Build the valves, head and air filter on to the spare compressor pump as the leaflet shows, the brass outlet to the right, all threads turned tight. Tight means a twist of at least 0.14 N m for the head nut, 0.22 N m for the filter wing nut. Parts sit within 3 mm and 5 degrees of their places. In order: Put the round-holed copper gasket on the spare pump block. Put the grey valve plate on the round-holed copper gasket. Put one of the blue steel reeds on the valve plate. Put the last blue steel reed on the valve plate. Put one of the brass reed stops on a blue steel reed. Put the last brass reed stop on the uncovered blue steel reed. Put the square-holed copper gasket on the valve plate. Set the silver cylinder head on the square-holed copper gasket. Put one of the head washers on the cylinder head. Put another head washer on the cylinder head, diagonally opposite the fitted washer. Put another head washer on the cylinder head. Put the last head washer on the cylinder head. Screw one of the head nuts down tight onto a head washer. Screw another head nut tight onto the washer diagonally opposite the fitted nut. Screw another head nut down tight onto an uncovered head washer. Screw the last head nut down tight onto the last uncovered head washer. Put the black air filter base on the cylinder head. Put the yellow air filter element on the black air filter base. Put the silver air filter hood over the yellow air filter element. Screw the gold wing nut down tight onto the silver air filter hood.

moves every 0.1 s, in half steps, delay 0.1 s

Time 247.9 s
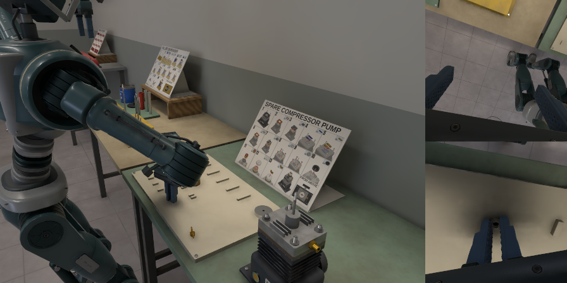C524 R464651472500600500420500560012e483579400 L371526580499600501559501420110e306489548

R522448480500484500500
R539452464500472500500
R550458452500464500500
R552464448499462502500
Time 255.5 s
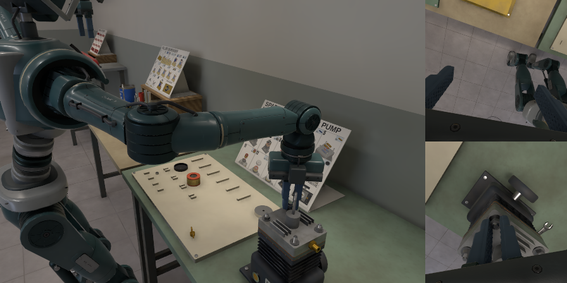C524 R543605398501600501597499478012e473547368 L371526580499600501559501420110e306489548

R499500502500608500500
R501500503500570500500
hold
hold
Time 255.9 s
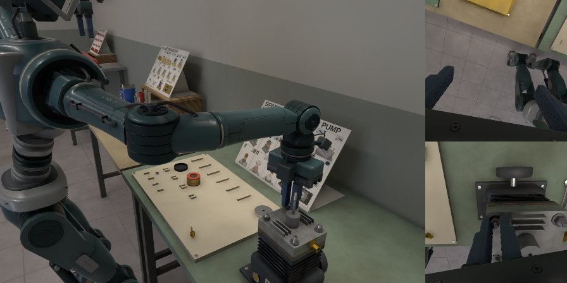C524 R543605398501600500568500426012e473548368 L371526580499600501559501420110e306489548

hold
R502500501500500500510
R502500501500500500505
hold
hold
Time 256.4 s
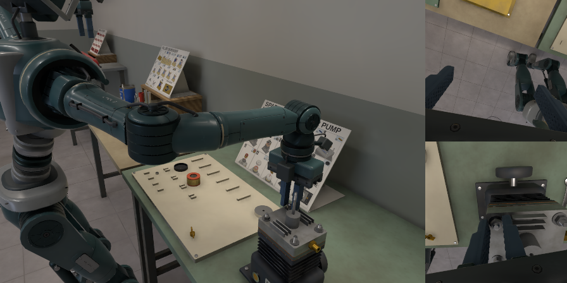C524 R543605398501600500566500425018e473548368 L371526580499600501559501420110e306489548

R500496500500490500500
R500486500500476500500
R500484500500448500500
R500490500500416500500
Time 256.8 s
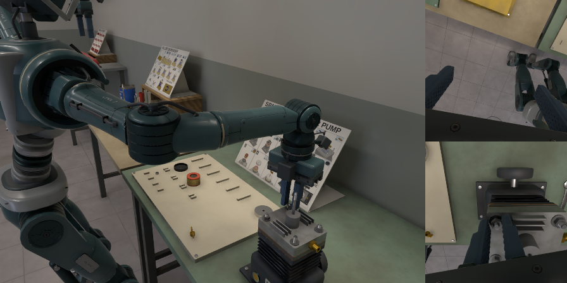C524 R543604398501600500571500430017e474548368 L371526580499600501559501420110e306489548

R500498500502394501500
R500500500502386501500
R500500500500384500500
R500500500498384499500
